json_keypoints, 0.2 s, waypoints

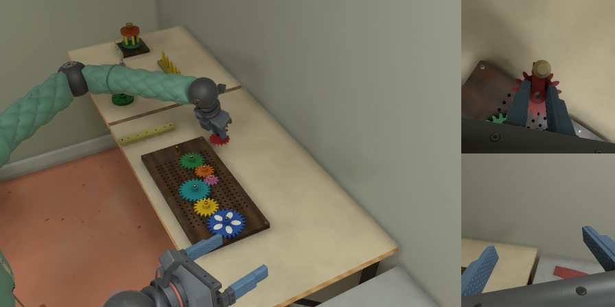R 651 -359 425, 93 37 -7, 37 -89 25, 110. L 832 365 97, 29 18 -94, 54 -84 0, 20. Base. Camera 475 -867 1121, 23 72 -65, 95 -30 1
{"right": {"points": [539.5, -403.3, 433.4, 626.6, -301.1, 408.8, 675.0, -417.5, 440.8]}, "left": {"points": [797.8, 343.2, 209.5, 843.1, 348.3, 96.7, 821.4, 382.4, 96.7]}, "base": [0.0, 0.0, 0.000]}

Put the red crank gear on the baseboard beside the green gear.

{"left": {"points": [780.8, 343.9, 210.2, 817.6, 364.4, 97.3, 804.0, 379.1, 97.4]}}
